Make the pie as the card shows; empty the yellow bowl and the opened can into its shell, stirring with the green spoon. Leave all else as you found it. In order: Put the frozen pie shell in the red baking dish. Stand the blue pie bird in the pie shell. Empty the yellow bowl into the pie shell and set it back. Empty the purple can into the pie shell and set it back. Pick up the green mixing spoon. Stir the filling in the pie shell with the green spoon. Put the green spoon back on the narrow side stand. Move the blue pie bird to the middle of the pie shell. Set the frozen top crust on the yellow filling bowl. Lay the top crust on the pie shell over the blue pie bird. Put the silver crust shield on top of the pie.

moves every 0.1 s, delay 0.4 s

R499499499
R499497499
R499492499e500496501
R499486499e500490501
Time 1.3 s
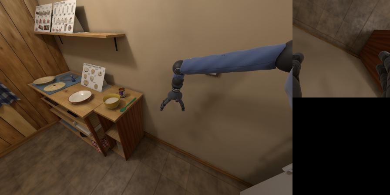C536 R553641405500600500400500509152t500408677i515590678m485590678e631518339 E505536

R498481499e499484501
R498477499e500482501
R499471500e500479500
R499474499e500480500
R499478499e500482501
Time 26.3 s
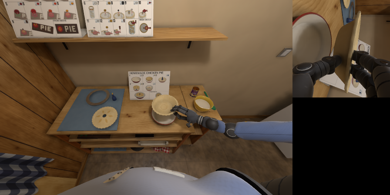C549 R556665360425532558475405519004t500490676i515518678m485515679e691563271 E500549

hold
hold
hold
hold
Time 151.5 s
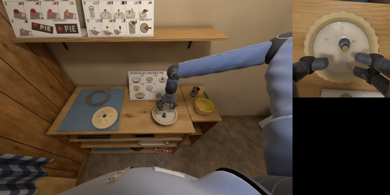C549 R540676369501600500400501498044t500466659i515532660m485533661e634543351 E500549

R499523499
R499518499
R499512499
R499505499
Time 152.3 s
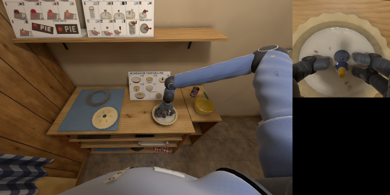C549 R539693366501600500400501498040t500468659i515531660m485531660e631555353 E500549

Ri500495500m500495500
Rt500503500i500495500m500495500
Rt500502500i500495500m500495500
Rt500502500i500495500m500495500
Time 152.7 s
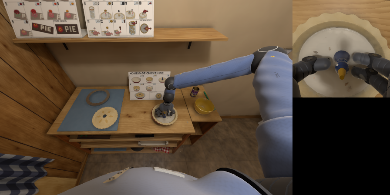C549 R539693366501600500400501498036t500471659i515529660m485529660e632555353 E500549

Rt500503500i500495500m500495500
Rt500503500i500495500m500495500
Rt500504500i500495500m500495500
Rt500504500i500495500m500495500
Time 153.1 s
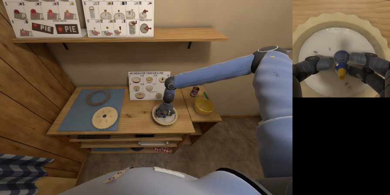C549 R539693366501600500400501498026t500474659i515523660m485523660e632555353 E500549

Rt500504500i500495500m500495500
Rt500504500i500495500m500495500
Rt500499500i500498500m500500499
Rt500502498i500499499m500498499
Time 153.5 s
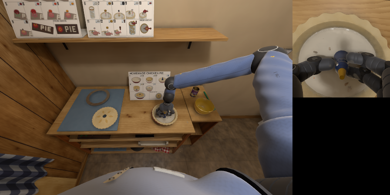C549 R539693366501600500400501498018t500477659i515518660m485518660e632555353 E500549

Rt500504497i500497498m500497498
Rt500505497i500497498
Rt500504498
hold
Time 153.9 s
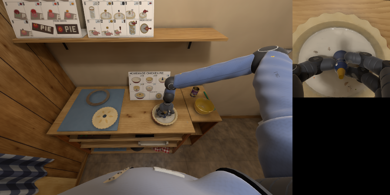C549 R539693366500600500400500498014t500478659i515515661m485515660e632555353 E500549

hold
hold
R500499500
R500499502t500504498i500497498
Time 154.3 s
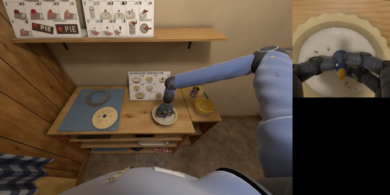C549 R539693366500600500400500498013t500480658i515515660m485515660e632555352 E500549

R501499505m500497499
R501499506
R502500507
R502500507
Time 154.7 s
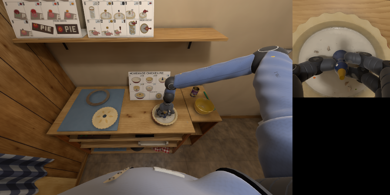C549 R539693367500600500400500498013t500480658i515515660m485515660e632555352 E500549

R502500507t500504498i500496498m500496498
R502500507t500505498
R502500505
R501499503
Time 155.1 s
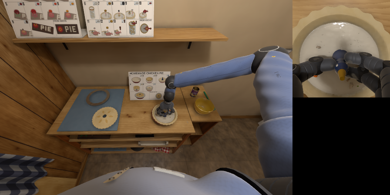C549 R540693370500600500400500498012t500480658i515515659m485515660e632555352 E500549

R500499501
hold
hold
Rt500504499i500497499
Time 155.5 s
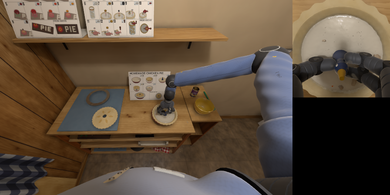C549 R541693372500600500400500498012t500480658i515514659m485515659e633555352 E500549

Rt500502499i500499499m500498499
Rt500499500i500501500m500501500
Rt500498500i500502500m500502500
Rt500497500i500503500m500504500
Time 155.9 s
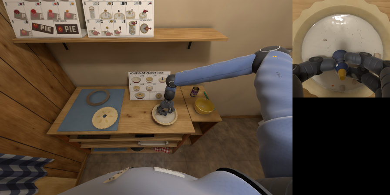C549 R541693373500600500400500498012t500480658i515514659m485515659e633555352 E500549

Rt500496500i500505500m500505500
Rt500490501i500512500m500512500
Rt500489500i500515500m500514500
Ri500512501
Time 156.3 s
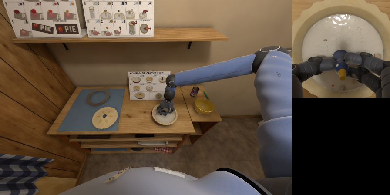C549 R541693373500600500400500498016t500478658i515516659m485517659e633555352 E500549

hold
hold
hold
Ri500501500
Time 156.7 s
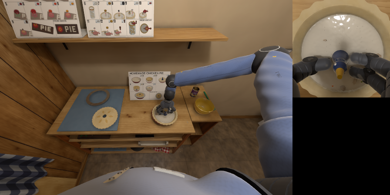C549 R541693373501600500400501498040t500467658i515530659m485530660e633555352 E500549

hold
hold
R499490499
R499478499e504486498
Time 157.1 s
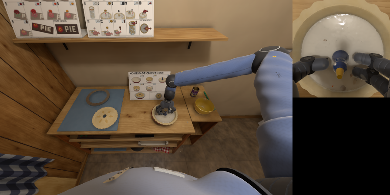C549 R541693373501600500400501498044t500466658i515532660m485532660e632555352 E500549

R499466500
R498458500e507475495
R498458499e506474495
R499463499e505478495
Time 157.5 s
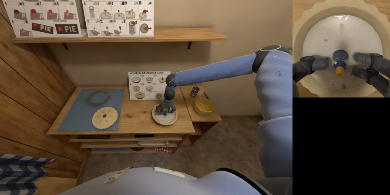C549 R541689372500600500400500498044t500466658i515533660m485532660e633552351 E500549

R499476499e503486497
hold
hold
hold
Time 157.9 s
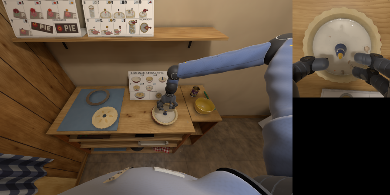C549 R541674373500600500400500498044t500466658i515533660m485532660e635543350 E500549

hold
R499498499
hold
hold
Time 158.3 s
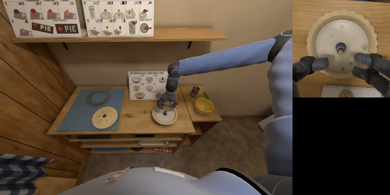C549 R541671373501600500400501498044t500466658i515533660m485532660e635539350 E500549

hold
hold
hold
R499505499
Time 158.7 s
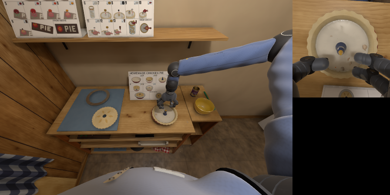C549 R541670373501600500400501498044t500466658i515533660m485532660e635539350 E500549

R499513499t500502500
R499521499t500504500i500498500m500499500
R499525499t500502500m500498500
R499526499t500502500
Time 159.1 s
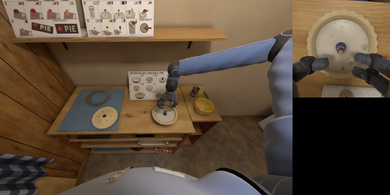C549 R541671373501600500400501498044t500466658i515533660m485532660e635540350 E500549

R499525498t500499500i500499500m500500501e500515501
R499523499m500500501
R500521499
R499516498
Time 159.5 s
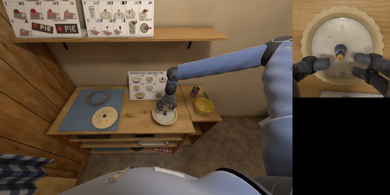C549 R541682373501600499400501498040t500468658i515531660m485531660e634547351 E500549

R499511499
R499505499
hold
hold
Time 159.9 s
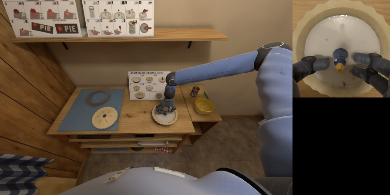C549 R541691372501600499400501498041t500468658i515531660m485531660e632553352 E500549

hold
Rt500504500i500497500m500496499
Rt500505500i500495500m500495499
Ri500495500m500495500
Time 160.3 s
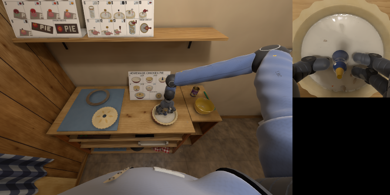C549 R541693373501600500400501498041t500467658i515531660m485531660e632554352 E500549

Rt500503500i500495500m500495500
Rt500502500i500495500m500495500
Rt500502500i500495500m500495500
Rt500503500i500495500m500495500
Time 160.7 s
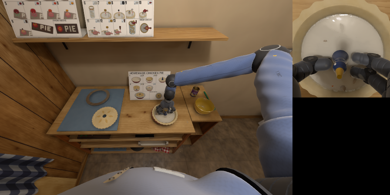C549 R541693373501600500400501498033t500472658i515527660m485527660e632554352 E500549

Rt500504500i500495500m500495500
Rt500504500i500495500m500495500
Rt500504500i500495500m500495500
Rt500504500i500495500m500495500
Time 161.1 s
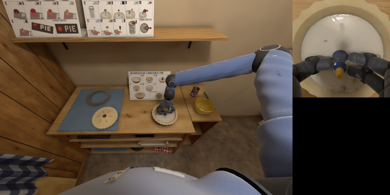C549 R541693373501600500400501498026t500474658i515522660m485522660e632554352 E500549

Rt500504500i500495500m500495500
Rt500499500i500501500m500495500
Rt500501499i500499499m500500499
Rt500504497i500497498m500498498
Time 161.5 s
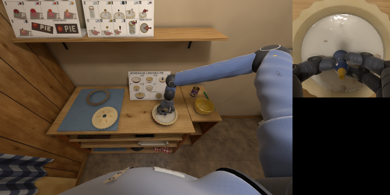C549 R541693373501600500400501498014t500479659i515516660m485515660e632554352 E500549

Rm500499499
Rm500498499
hold
Rt500504499i500496499
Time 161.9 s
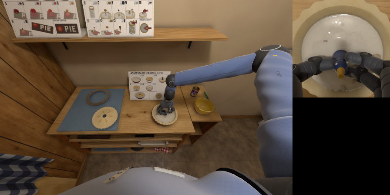C549 R541693373500600500400500498013t500479659i515515660m485514660e632554352 E500549

hold
hold
R498500500t500504498i500496498
R497500501t500505498i500495498m500497499
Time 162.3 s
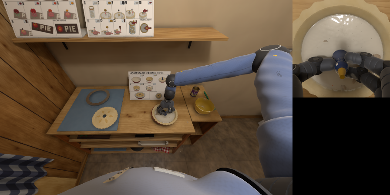C549 R541693373500600500400500498013t500479658i515515660m485514660e632554352 E500549

R496500501
R496500500i500495498
R497500500m500497498
hold
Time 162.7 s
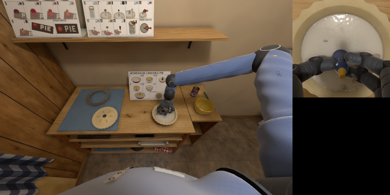C549 R541693373500600500400500498012t500480658i515515660m485513660e632554352 E500549

hold
hold
R499499499
hold
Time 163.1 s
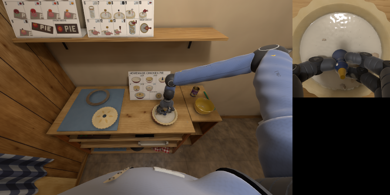C549 R540693373500600500400500498012t500480658i515515660m485513659e631554353 E500549

hold
hold
hold
hold
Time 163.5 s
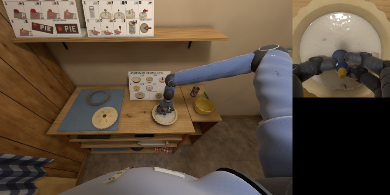C549 R540692373500600500400500498012t500480658i515515660m485513659e631554353 E500549

hold
hold
R499499499t500504498m500498499
Rt500502499i500498499m500499500
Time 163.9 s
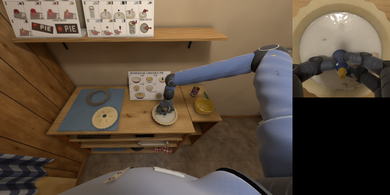C549 R540692373500600500400500498012t500480658i515515660m485513659e631554353 E500549

Rt500499500i500501500m500501500
Rt500498500i500502500m500502500
Rt500496500i500504500m500504500
Rt500495500i500505500m500505500
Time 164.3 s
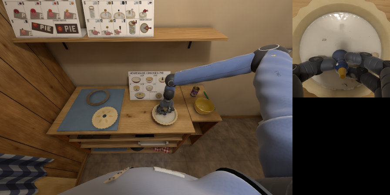C549 R540692373500600500400500498012t500480658i515515660m485513659e631554353 E500549

Rt500489501i500512500m500513500
Rt500489501i500514500m500516501
hold
hold
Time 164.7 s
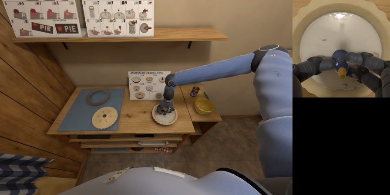C549 R540693373500600500400500498018t500477658i515518660m485516659e631554353 E500549

Rt500499500
Rt500500499
hold
hold
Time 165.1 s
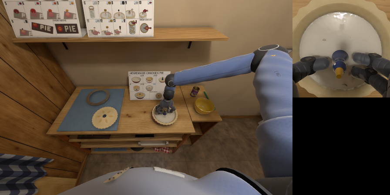C549 R540693373501600500400501498044t500465659i515532660m485532660e631554353 E500549

R499497499
R499489499
R499478499
R498466499
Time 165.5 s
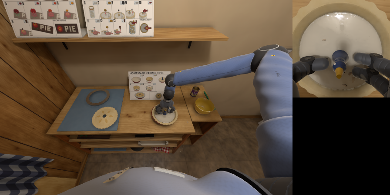C549 R540693373501600500400501498045t500465658i515533660m485532660e631554353 E500549

R498458499e507476495
R499459498e506475495
R499464499e506479495
R499478500e504486497
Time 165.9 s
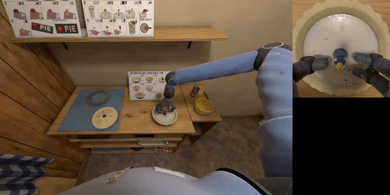C549 R540684373500600500400500498045t500465658i515533660m485532660e633549352 E500549

hold
R499499499
hold
hold
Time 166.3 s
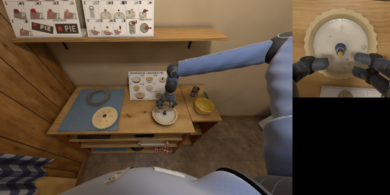C549 R540671373500600500400500498045t500465658i515533660m485532660e635541350 E500549

hold
hold
hold
hold
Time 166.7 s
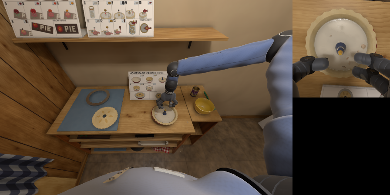C549 R540671373501600500400501498045t500465658i515533660m485532660e634540350 E500549

hold
hold
Rt500499502i500502502m500502502
Rt500488512i500513511m500513511
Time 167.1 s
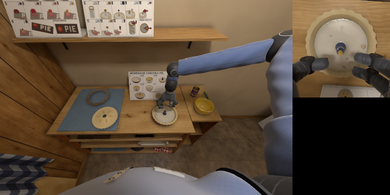C549 R540671373501600500400501498045t500465658i515533660m485532660e634540350 E500549

Rt500468519i500533518m500534518
Rt500452516i500548515m500548515
Rt500456506i500542506m500542506
Rm500524500
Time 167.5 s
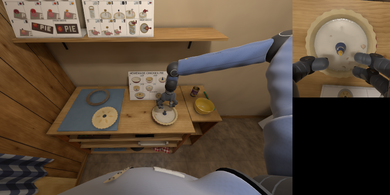C549 R540671373501600500400501498052t500462662i515537664m485536664e634540350 E500549

Ri500510499m500510499
hold
hold
R490495498t500505500i500494500m500494500
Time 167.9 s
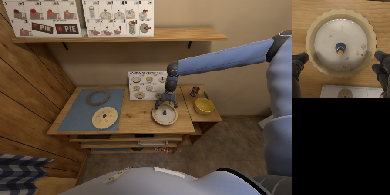C549 R540671373501600500400501498152t500411678i515587678m485587678e634540350 E500549

R480492497t500512500i500488500m500488500
R465488495t500512500i500489500m500489500
R454485493500498500500t500510499i500489499m500489499
R450485493500494500500t500507500i500489500m500489500e462492520
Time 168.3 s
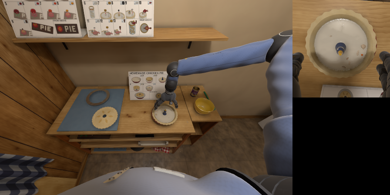C549 R539670373500600500400500498152t500409677i515589678m485589678e633540351 E500549

R452487493500489500500t500506500i500496500m500496500e460491519
R458491493500482500500t500506500i500495500m500495500e464494516
R464495494500476500500t500497500i500499500m500499500e470496513
R467499495500473501500t500498500i500495500m500495500e471498511
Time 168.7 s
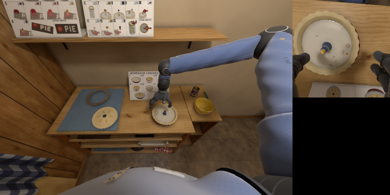C549 R522665371500600500400500494127t500424677i515573678m485573678e620537359 E500549

R467498496500472501500t500502500i500498500m500498500
R467498495500472500500t500502500i500499500m500499500
R468499494501472500500t500506500i500497500m500497500
R467499495501472500500t500503500i500500499m500501500
